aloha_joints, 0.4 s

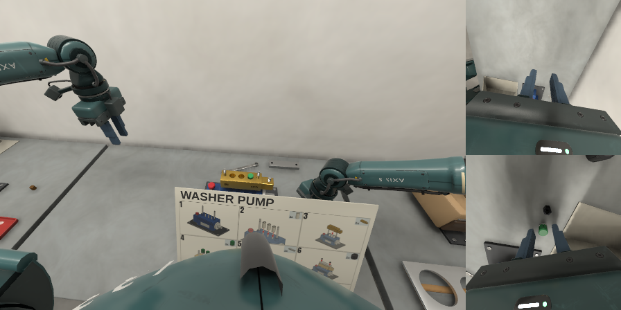R joints 86 42 -122 99 -91 53 -64, 410 -196 28, -8 11 -99, -87 -50 1, 34. L joints 120 62 -122 94 -77 84 -62, 468 372 270, 0 1 -100, 100 0 0, 28. Torso joints 478. Base. Head 6 45. Camera 110 9 588, 70 8 -71, 11 -99 0
[2.091, 1.077, -2.127, 1.645, -1.344, 1.472, -1.082, 0.25, 1.496, 0.740, -2.132, 1.732, -1.596, 0.925, -1.118, 0.31, 0.478, 0.000, 0.000, 0.000, 0.108, 0.784]

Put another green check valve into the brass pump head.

[2.091, 1.077, -2.127, 1.644, -1.344, 1.472, -1.082, 0.25, 1.494, 0.739, -2.132, 1.730, -1.597, 0.923, -1.118, 0.11, 0.478, 0.000, 0.000, 0.000, 0.108, 0.784]
